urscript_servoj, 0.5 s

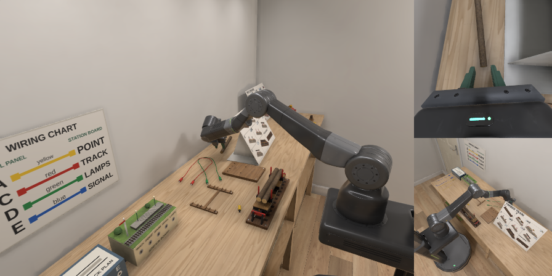R joints 10 74 41 -38 60 86, 781 -300 59, 8 -56 -83, -98 -19 4, 36. Torso joints 479. Base. Camera 149 850 651, 49 -79 -38, -86 -51 -6
servoj([0.1744, 1.2910, 0.7166, -0.6680, 1.0392, 1.5094])
rq_move(173)
set_torso([0.479])
set_base([0.000, 0.000, 0.0000])

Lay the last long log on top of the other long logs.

servoj([0.2371, 1.3360, 0.6626, -0.6948, 0.9651, 1.4775])
